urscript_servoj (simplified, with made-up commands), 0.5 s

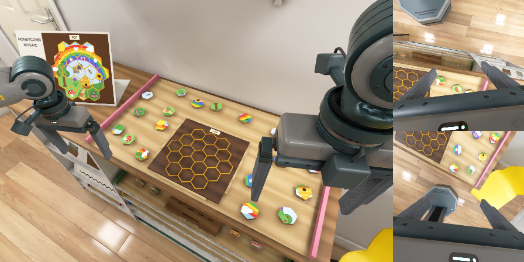R joints 117 49 -90 121 -65 98 -106, 467 -234 321, 0 0 -100, 0 -100 0, 128. L joints 95 50 -93 103 -87 90 -127, 603 294 151, 0 0 -100, 0 100 0, 128. Torso joints 729. Base. Camera 288 -113 674, 64 15 -76, 18 -98 -4
right: servoj([2.0369, 0.8634, -1.5724, 2.1179, -1.1276, 1.7098, -1.8556])
right: rq_move(0)
left: servoj([1.6577, 0.8641, -1.6208, 1.7967, -1.5137, 1.5731, -2.2096])
left: rq_move(0)
set_torso([0.729])
set_base([0.000, 0.000, 0.0000])

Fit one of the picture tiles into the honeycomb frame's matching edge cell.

right: servoj([2.0313, 0.8565, -1.5758, 2.1053, -1.1323, 1.7100, -1.8622])
left: servoj([1.6538, 0.8609, -1.6219, 1.7826, -1.5132, 1.5717, -2.2205])
set_base([0.021, 0.018, -0.0319])
